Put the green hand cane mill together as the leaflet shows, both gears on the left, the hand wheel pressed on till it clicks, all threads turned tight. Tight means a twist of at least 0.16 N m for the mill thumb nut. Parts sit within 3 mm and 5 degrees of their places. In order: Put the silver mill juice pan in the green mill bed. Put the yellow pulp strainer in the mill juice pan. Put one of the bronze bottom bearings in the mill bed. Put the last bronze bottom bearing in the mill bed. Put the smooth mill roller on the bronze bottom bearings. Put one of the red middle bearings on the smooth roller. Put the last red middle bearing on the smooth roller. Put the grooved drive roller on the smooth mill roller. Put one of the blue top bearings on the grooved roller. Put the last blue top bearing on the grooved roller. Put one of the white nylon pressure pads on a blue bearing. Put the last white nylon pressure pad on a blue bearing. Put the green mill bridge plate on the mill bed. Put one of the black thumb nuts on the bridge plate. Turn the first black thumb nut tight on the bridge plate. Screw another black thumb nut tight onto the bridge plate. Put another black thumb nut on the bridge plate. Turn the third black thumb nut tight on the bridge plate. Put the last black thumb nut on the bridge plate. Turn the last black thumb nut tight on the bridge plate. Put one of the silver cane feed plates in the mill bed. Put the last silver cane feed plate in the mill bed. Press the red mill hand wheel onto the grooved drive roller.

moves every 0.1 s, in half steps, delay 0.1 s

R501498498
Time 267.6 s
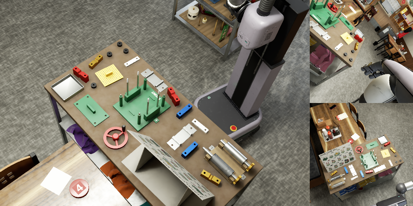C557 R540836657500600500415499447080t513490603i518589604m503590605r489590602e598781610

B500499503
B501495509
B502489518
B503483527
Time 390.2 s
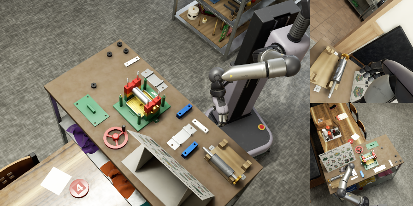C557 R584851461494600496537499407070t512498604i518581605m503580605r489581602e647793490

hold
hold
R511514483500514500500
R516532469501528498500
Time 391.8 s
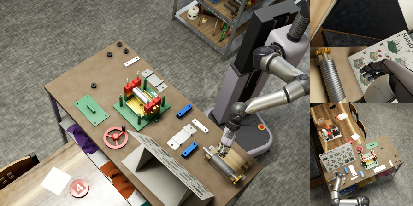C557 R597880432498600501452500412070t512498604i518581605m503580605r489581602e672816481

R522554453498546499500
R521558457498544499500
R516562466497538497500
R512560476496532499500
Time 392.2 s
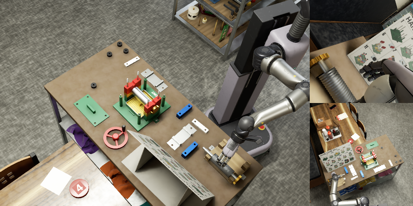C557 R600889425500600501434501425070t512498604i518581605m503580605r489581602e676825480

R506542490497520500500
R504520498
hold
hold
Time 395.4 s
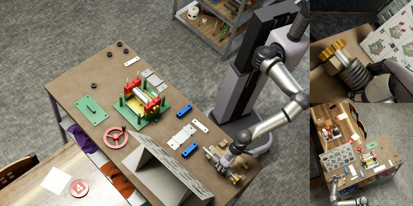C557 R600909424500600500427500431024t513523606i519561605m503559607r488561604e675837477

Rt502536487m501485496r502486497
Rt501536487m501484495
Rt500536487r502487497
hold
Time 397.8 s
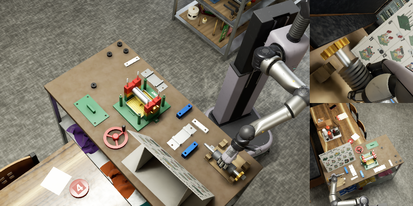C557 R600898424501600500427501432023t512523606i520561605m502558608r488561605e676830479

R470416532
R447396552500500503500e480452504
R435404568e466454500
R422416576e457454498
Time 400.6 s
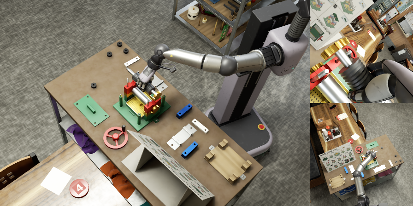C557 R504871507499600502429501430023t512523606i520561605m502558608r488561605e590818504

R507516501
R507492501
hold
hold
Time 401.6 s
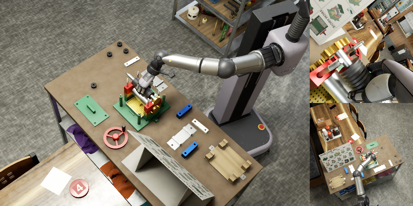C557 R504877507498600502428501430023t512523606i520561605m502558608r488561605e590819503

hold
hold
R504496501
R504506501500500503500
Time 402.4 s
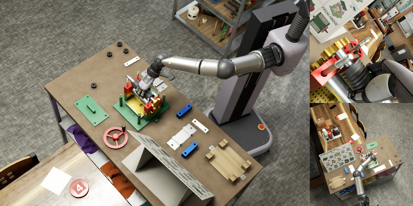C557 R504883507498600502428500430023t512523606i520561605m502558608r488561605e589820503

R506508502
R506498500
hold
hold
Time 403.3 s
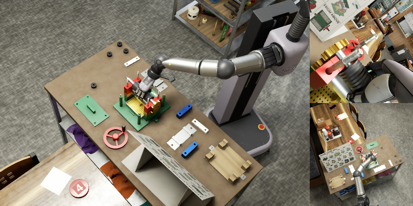C557 R504883507497600502428500430059t514503605i520578605m502573609r488579606e589821503

R502512501t498496499i499500500m501505497r501500498
Rt495506502i498495501m501500498
Rt497509502i498495501m501498499r501497499
Rt499507501r501497499
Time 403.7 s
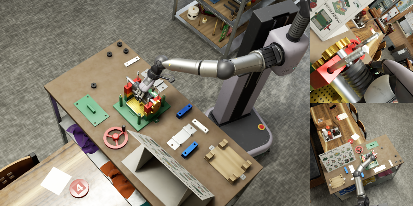C557 R504885507497600503428500430074t513494603i519581605m503580606r489582603e589821503

Ri499498500
Rt500502500r500499499
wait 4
R500500500
R500502500
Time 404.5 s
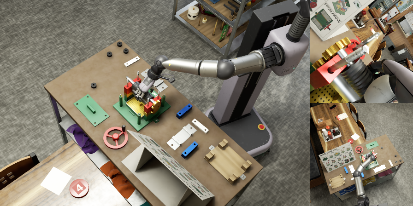C557 R504885507497600503428500430066t513500604i518578605m503579606r489579602e589821504

hold
hold
hold
R503460500t500505500i500495500m500497499r500496500
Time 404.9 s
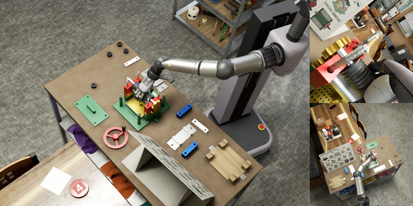C557 R504886507497600503428500430066t513500604i518578605m503579606r489579602e589822504

R503420500500498500500t500507500i500494500m500490499r500495500
R504390498500490500500t500507500i500494500m500495499r500495500e510472503
R510384495502482501500t500507500i500494500m500495500r500495500
R517390486502470501500t500506500m500499500r500495500
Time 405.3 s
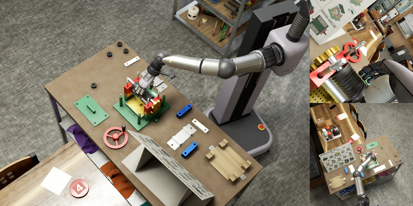C557 R504870507497600503432500427052t513507604i517571605m503572605r489573602e590817504

R529402472500460500500t501520498i500488500m500494500r500496500
R547428454500456500500t500506500i500496500m500498500
R562456440500454500500t500497500i500502500
R571486429500454500500t499491501i500505500
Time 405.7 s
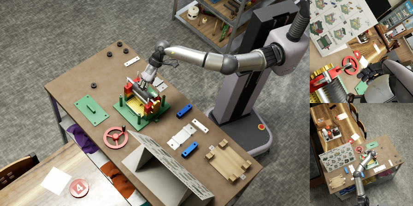C557 R509857501496600502449500414035t513518604i517564605m503568605r489570602e593812503

R575508424500454500500
R573524426500454500500
R572534427500452500500
R571542429500452500500
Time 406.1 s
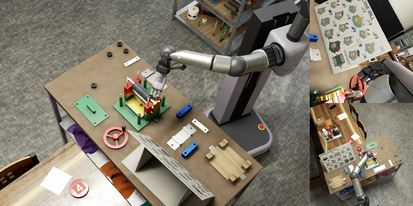C557 R523859487495600501479500402045t512511604i517568605m503569605r489569602e600809497

R570546431500454500500
R568548432500454500500e522500480
R567552434500454500500e520502483
R566554435500454500500
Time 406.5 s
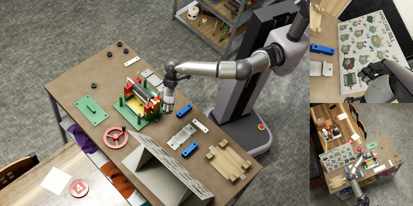C557 R534867476494600500504500400045t512511604i517568605m503569605r489569602e605809493

R564556437500454500500
R564556437500454500500
R563558438500454500500
R562560440500454500500
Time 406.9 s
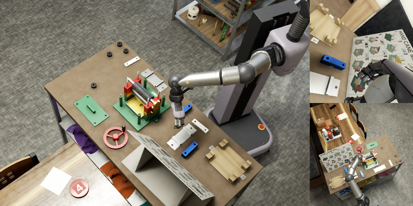C557 R545877464494600498532500405045t512511604i517568605m503569605r489569602e608812489

R562562440500454500500
R561566441499452502500
R556568443499454502500
R546570455500460500500
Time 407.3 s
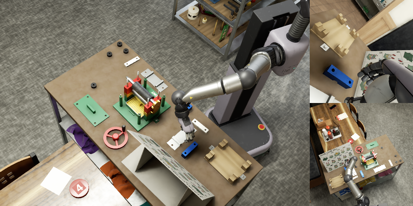C557 R557890452494600496561500421045t512511604i517568605m503569605r489569602e608817486

R533568468500468500500
R520548483
R511524493497492500500
hold
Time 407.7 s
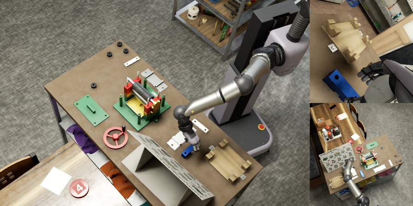C557 R561900447495600496571501430045t512511604i517568605m503569605r489569602e607823484

R503498503
R502498501500500500500
hold
R502498501
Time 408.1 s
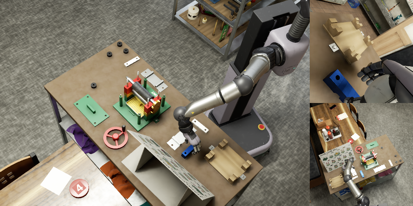C557 R561900447495600495572500430045t512511604i517568605m503569605r489569602e607823484

R502500501
R499512502
R499526502501498498500
R499534502
R499534502e481520507
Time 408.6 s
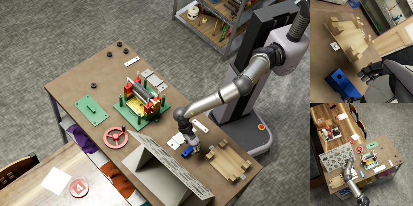C557 R561903447495600495572500431045t512511604i517568605m503569605r489569602e605826484

R502522501
hold
hold
hold
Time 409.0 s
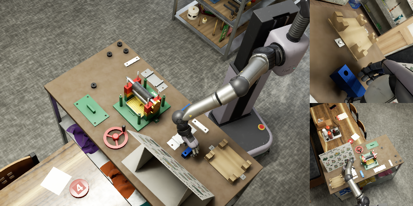C557 R560907447496600495572500431045t512511604i517568605m503569605r489569602e604827485

hold
Rt500514500i500490500m500490501
Rt500520500i501493501m499493502
Ri501493501m499492502
Ri500493501m500491501
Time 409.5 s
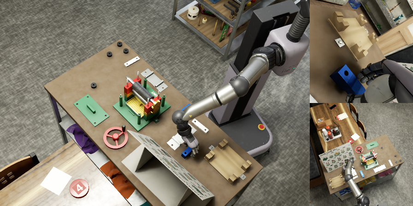C557 R560907447496600495572500431025t512524605i518561606m503562606r489569602e604827485

Rt501510499i500493501m500490500
Rt501514496i500493500m501489498
Rt502520494i500492500m501487497
Rt501519494i500490499
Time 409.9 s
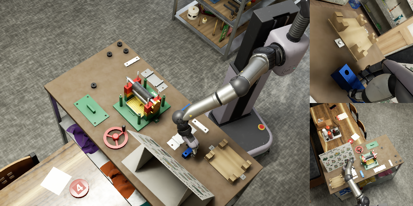C557 R561907447496600495572500431019t512527606i518559607m503558608r489569602e604827485

Rt501520494
hold
Rt500520493
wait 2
R502472501500498500500
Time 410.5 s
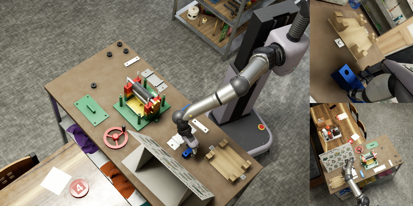C557 R561907447496600495572500431019t512527606i519558608m503558609r489569602e604827485

R502442501500496500500
R508406499500490500500
R514384499500484500500
R518372500500480500500
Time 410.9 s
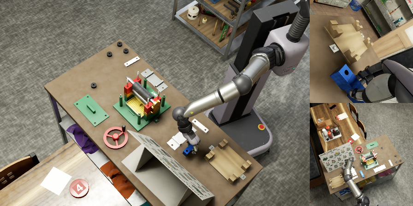C557 R562890447496600495577500436019t512527606i519558608m503558609r489569602e607821485

R518370500500478500500
R518370500500478500500
R520372498500478500500
R521372500498478499500e505458522
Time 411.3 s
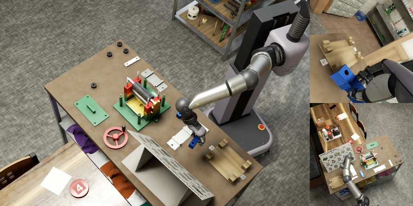C557 R564871447497600494584500446018t512527606i519558608m503558609r489569602e611812486

R521374500498478499500e495458530
R518380500500480500500e487462534
R517394501500482500500e485474530
R512428502
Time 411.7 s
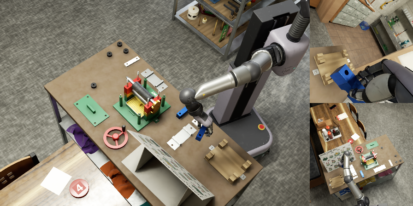C557 R568848447498600493591499458018t512527606i519558608m503558609r489569602e611805492

hold
hold
hold
hold
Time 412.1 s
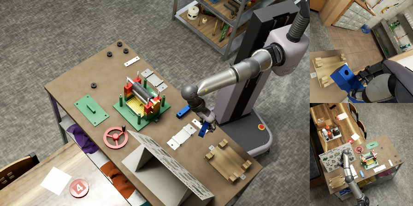C557 R568846447498600493591499459018t512527606i519558608m503558609r489569602e610804493

hold
R504498501
hold
hold
R503498503
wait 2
B499499499
B494495492
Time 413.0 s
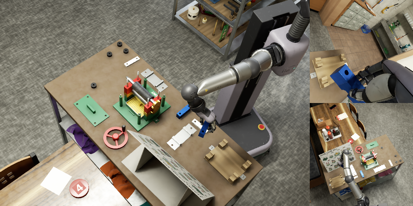C557 R568846447498600493591499459018t512527606i519558608m503558609r489569602e610804493

B485487479
B474479464
B464471451
B457466442
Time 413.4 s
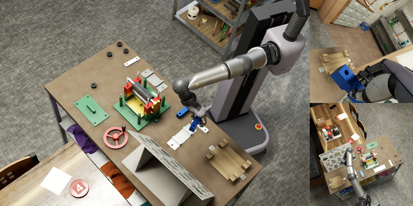C557 R549846460497600494587500451018t512527606i519558608m503558609r489569602e590805506

B454464438
B453464437
B456466440
B462470448
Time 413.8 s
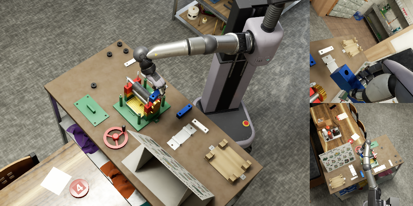C557 R503846503496600494575499434018t512527606i519558608m503558609r489569602e557804535

B471477459
B481485473
B492493488
hold
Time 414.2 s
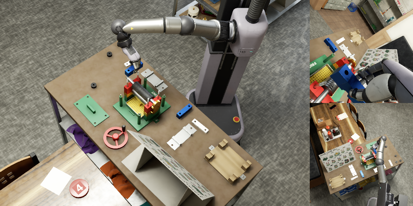C557 R487846525496600494569498428018t512527606i519558608m503558609r489569602e544804550

hold
hold
hold
hold
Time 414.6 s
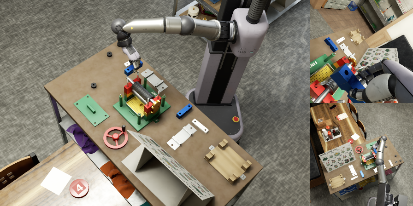C557 R487846523495600495569499428018t512527606i519558608m503558609r489569602e544804550

hold
hold
hold
hold
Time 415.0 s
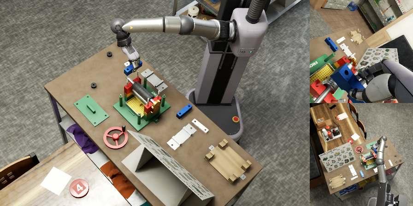C557 R487846523496600494569499428018t512527606i519558608m503558609r489569602e544804550

R502516501498502499500
R502534501
R502544501498502496500
R502540501
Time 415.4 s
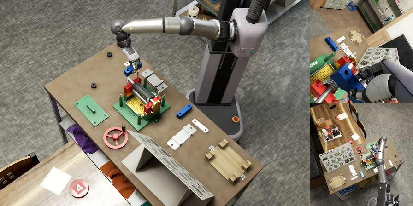C557 R487850523496600494569498427018t512527606i519558608m503558609r489569602e543805549

R502526501
hold
hold
hold
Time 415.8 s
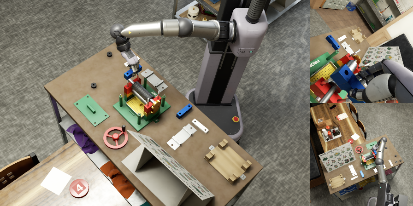C557 R487854523498600494568497427018t512527606i519558608m503558609r489569602e543807549

R503502500
R503504497497500500500
R503508497
R503510500
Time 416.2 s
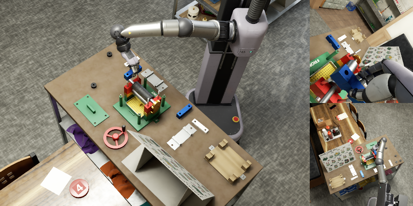C557 R487855523498600493568496427018t512527606i519558608m503558609r489569602e543807549

R504514501
R504516501
R504512501
hold
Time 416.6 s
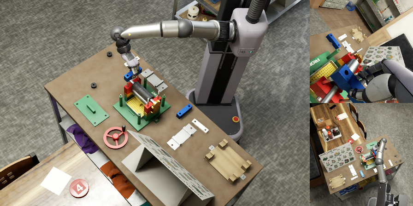C557 R487858523498600492568496427018t512527606i519558608m503558609r489569602e543807548

hold
hold
R503506500
R502518501
R502526501
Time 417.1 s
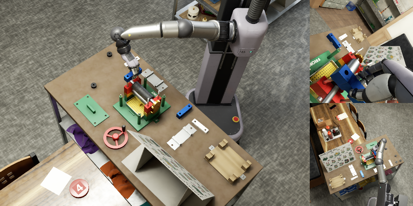C557 R487859523498600492568496427018t512527606i519558608m503558609r489569602e543808548

R502528501
R503536500
R503544500
R503544500
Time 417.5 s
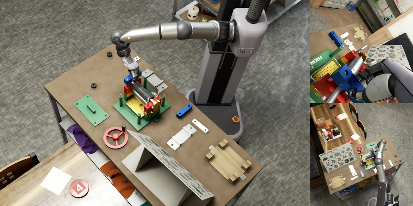C557 R487866523498600492568496427018t512527606i519558608m503558609r489569602e542810547

R503538500
R503524500
hold
hold
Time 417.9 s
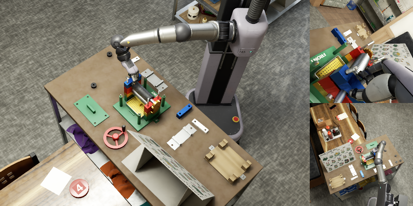C557 R487872523498600492568496427019t512527606i519558608m503558609r489569602e541812546

hold
Rt501493500i500505500m500505500
Rt503479499i501509500m500512500
Rt506479498i499507499m500508498
Rt503482498i499507499m500508498
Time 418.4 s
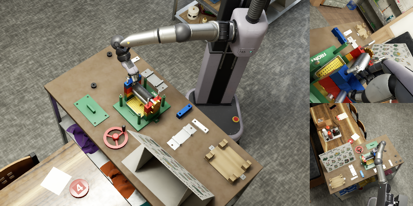C557 R487872523498600492568496427036t514516606i520564608m503565609r489569602e541812546

Rt499491499i499504499m500501498
Rt496499500i499502499
Rt497503501m500499499
Rt498504501i500500499m500500499
